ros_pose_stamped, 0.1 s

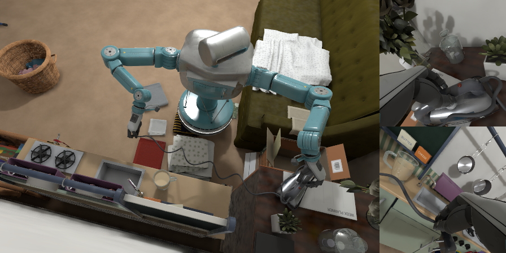R 591 -324 718, 20 -5 -98, 96 -20 20, 2, tips 17 36 126, 22 51 126, 5 53 124. L 678 485 876, 17 -7 -98, -39 -92 0, 25, tips 25 -29 127, 24 -68 125, 5 -71 125. Camera 1023 14 1798, -46 -6 -89, -23 97 5
right_pose: {position: {x: 0.5910, y: -0.3235, z: 0.7178}, orientation: {x: 0.772, y: 0.627, z: 0.063, w: 0.080}}
right_gripper: {position: 0.0015}
right_thumb: {thumb_x: 0.0166, thumb_y: 0.0355, thumb_z: 0.1261}
right_index: {index_x: 0.0222, index_y: 0.0515, index_z: 0.1260}
right_middle: {middle_x: 0.0045, middle_y: 0.0526, middle_z: 0.1236}
left_pose: {position: {x: 0.6780, y: 0.4850, z: 0.8756}, orientation: {x: 0.976, y: -0.199, z: 0.088, w: 0.017}}
left_gripper: {position: 0.0250}
left_thumb: {thumb_x: 0.0248, thumb_y: -0.0294, thumb_z: 0.1267}
left_index: {index_x: 0.0237, index_y: -0.0681, index_z: 0.1254}
left_middle: {middle_x: 0.0046, middle_y: -0.0709, middle_z: 0.1251}

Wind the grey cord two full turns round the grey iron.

right_pose: {position: {x: 0.5972, y: -0.2907, z: 0.7198}, orientation: {x: 0.744, y: 0.661, z: 0.066, w: 0.077}}
right_gripper: {position: 0.0000}
right_thumb: {thumb_x: 0.0190, thumb_y: 0.0701, thumb_z: 0.1108}
right_index: {index_x: 0.0187, index_y: 0.0301, index_z: 0.1165}
right_middle: {middle_x: 0.0047, middle_y: 0.0481, middle_z: 0.1205}
left_pose: {position: {x: 0.6785, y: 0.4847, z: 0.8788}, orientation: {x: 0.992, y: -0.044, z: 0.119, w: 0.003}}
left_gripper: {position: 0.0100}
left_thumb: {thumb_x: 0.0299, thumb_y: -0.0526, thumb_z: 0.1195}
left_index: {index_x: 0.0220, index_y: -0.0580, index_z: 0.1225}
left_middle: {middle_x: 0.0043, middle_y: -0.0615, middle_z: 0.1222}
